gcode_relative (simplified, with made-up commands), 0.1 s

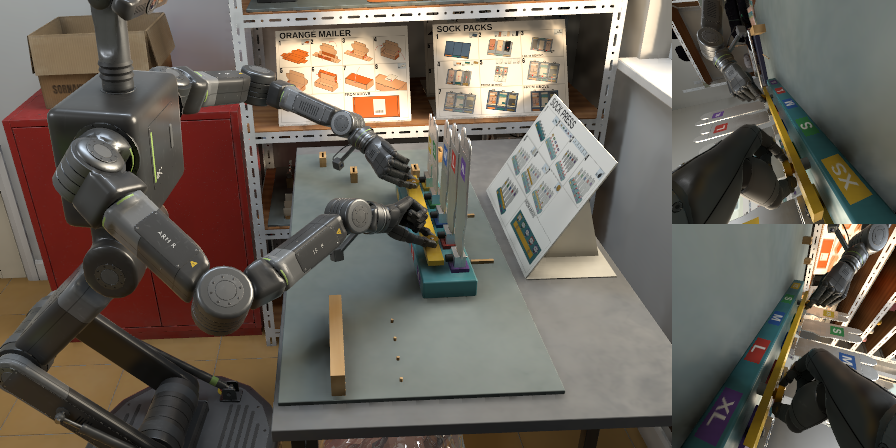R 639 -25 87, 86 -1 -50, 2 100 1, 10, tips 13 29 124, 16 63 125, 6 45 63, -10 43 56, -22 42 51. L 608 255 87, 86 1 -50, -1 100 0, 10, tips 16 -30 123, 15 -65 124, 7 -45 63, -10 -42 56, -22 -42 51. Base. Camera 565 -1257 807, -9 87 -48, 100 8 -4

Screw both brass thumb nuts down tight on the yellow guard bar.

T1 G91 G1 X0.2 Y0.4 Z0.2 A0.2 B0.0 C-4.1 S0.0
T2 G91 G1 X0.0 Y0.0 Z0.0 A0.1 B-0.1 C-4.2 S0.0
T2 M100 (thumb) -0.8 1.2 0.7
